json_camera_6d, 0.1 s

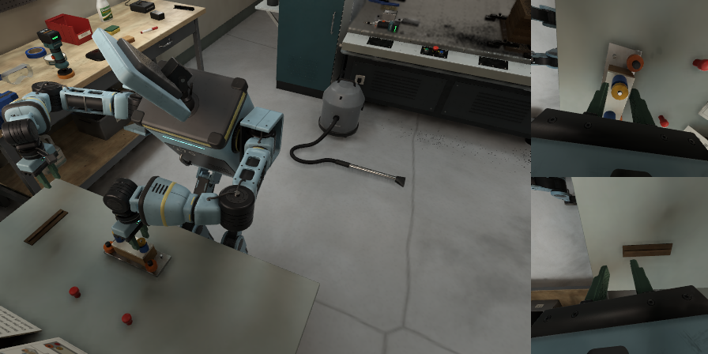R -733 11 1137, -1 70 71, -23 69 -69, 37. L -389 197 1031, -2 71 70, -37 64 -67, 37. Base. Camera 994, 1 -71 -71
{"right": {"position": [-0.733, 0.011, 1.137], "rotation": [0.972, 0.174, -0.156, -0.233, 0.689, -0.686], "gripper": 0.037}, "left": {"position": [-0.389, 0.197, 1.031], "rotation": [0.928, 0.273, -0.254, -0.373, 0.644, -0.668], "gripper": 0.037}, "base": [0.000, 0.000, 0.000]}

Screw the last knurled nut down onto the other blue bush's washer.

{"right": {"position": [-0.733, 0.011, 1.136], "rotation": [0.972, 0.174, -0.156, -0.233, 0.689, -0.686], "gripper": 0.037}, "left": {"position": [-0.388, 0.197, 1.031], "rotation": [0.997, -0.041, 0.068, 0.077, 0.700, -0.710], "gripper": 0.037}, "base": [0.000, 0.000, 0.000]}
